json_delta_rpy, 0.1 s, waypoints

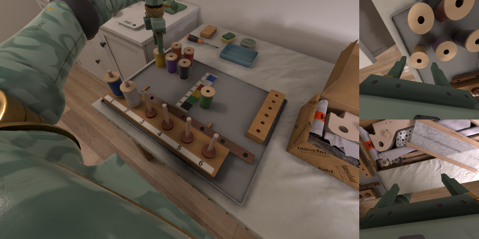R 537 -430 323, 0 0 -100, 0 -100 0, 110. L 638 485 107, -2 1 -100, -56 -83 0, 65. Base. Head 36 57. Camera 194 41 463, 44 32 -84, 59 -80 0

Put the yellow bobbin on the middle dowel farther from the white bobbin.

{"right": {"position": {"x": -0.3, "y": 0.1, "z": 0.0}}, "left": {"position": {"x": -0.4, "y": -0.1, "z": -37.5}, "rotation": {"roll": 0.2, "pitch": -0.1, "yaw": 0.5}}, "base": {"forward": -0.1, "left": 1.0, "turn_left": 0.0}, "head": {"pan": -0.3, "tilt": -0.3}}
